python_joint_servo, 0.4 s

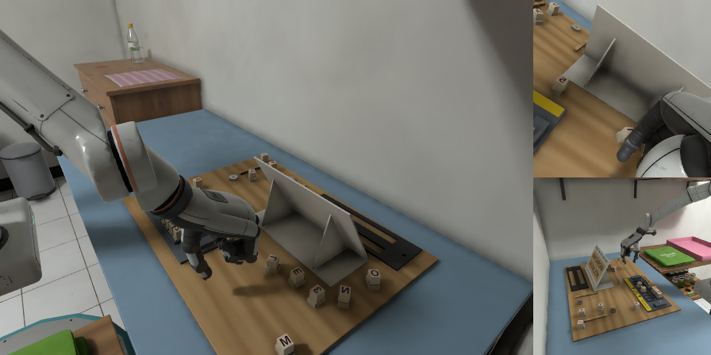R joints 55 19 106 33 49 -96, 485 -402 78, -1 1 -100, 100 -5 -1, 27, tips 22 33 177, 22 100 178, 9 62 105, -14 57 94, -31 56 84. Torso joints 424. Base. Camera 295 -806 511, 51 71 -49, 81 -58 0
arm.servo_j([0.964, 0.324, 1.842, 0.577, 0.851, -1.683])
arm.gripper.move(0.027)
arm.move_thumb(0.022, 0.033, 0.177)
arm.move_index(0.022, 0.100, 0.178)
arm.move_middle(0.009, 0.062, 0.105)
arm.move_ring(-0.014, 0.057, 0.094)
arm.move_little(-0.031, 0.056, 0.084)
torso.move(0.424)
base.move(0.000, 0.000, 0.000)

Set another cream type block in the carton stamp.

arm.servo_j([1.058, 0.581, 1.457, 0.461, 0.997, -1.665])
arm.gripper.move(0.026)
arm.move_thumb(0.022, 0.032, 0.177)
arm.move_index(0.022, 0.099, 0.178)
arm.move_little(-0.030, 0.056, 0.084)
